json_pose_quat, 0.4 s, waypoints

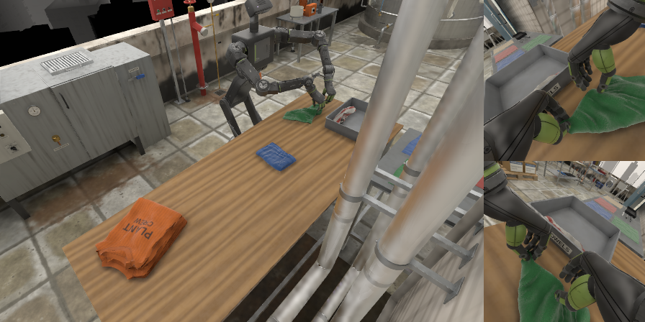R 564 78 85, -16 17 -97, 94 31 -11, 22, tips 15 28 125, 21 66 125, 4 65 125, -12 64 122, -28 66 110. L 555 177 73, -17 -20 -96, -93 35 10, 0, tips 15 -43 122, 17 -58 126, 4 -55 125, -13 -50 122, -27 -52 110. Base. Camera 1379 -1432 1113, -53 50 -68, 70 71 -4
{"right": {"position": [0.564, 0.078, 0.085], "rotation": [0.116, -0.587, -0.801, -0.019], "gripper": 0.022, "thumb": [0.015, 0.028, 0.125], "index": [0.021, 0.066, 0.125], "middle": [0.004, 0.065, 0.125], "ring": [-0.012, 0.064, 0.122], "little": [-0.028, 0.066, 0.110]}, "left": {"position": [0.555, 0.177, 0.073], "rotation": [0.130, 0.570, -0.810, 0.032], "gripper": 0.000, "thumb": [0.015, -0.043, 0.122], "index": [0.017, -0.058, 0.126], "middle": [0.004, -0.055, 0.125], "ring": [-0.013, -0.050, 0.122], "little": [-0.027, -0.052, 0.110]}, "base": [0.000, 0.000, 0.000]}

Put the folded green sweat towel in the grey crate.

{"right": {"position": [0.575, 0.039, 0.093], "rotation": [0.112, -0.623, -0.774, 0.004], "gripper": 0.038, "thumb": [0.015, 0.020, 0.125], "index": [0.021, 0.073, 0.125], "middle": [0.004, 0.073, 0.125], "ring": [-0.012, 0.074, 0.122], "little": [-0.027, 0.076, 0.109]}, "left": {"thumb": [0.018, -0.066, 0.110], "index": [0.020, -0.040, 0.119], "middle": [0.005, -0.048, 0.121]}}
